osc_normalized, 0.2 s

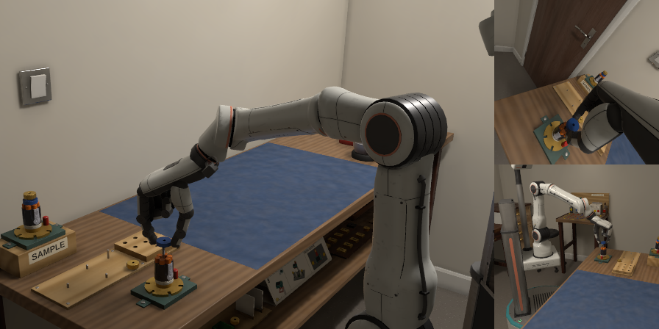R 451 -362 135, 3 -1 -100, 97 -25 3, 16, tips 22 38 177, 22 88 178, 10 64 89, -14 62 79, -31 59 72. Base. Camera 380 789 703, -9 -94 -33, -100 8 3

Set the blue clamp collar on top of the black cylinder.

[0.002, -0.003, -0.013, -0.011, 0.006, 0.000, 0.98, 0.000, 0.000, 0.000, 0.000, 0.000, 0.000, 0.000, 0.000, 0.000, 0.000, 0.000, 0.000, 0.000, 0.000, 0.000, 0.000, 0.000, 0.000]
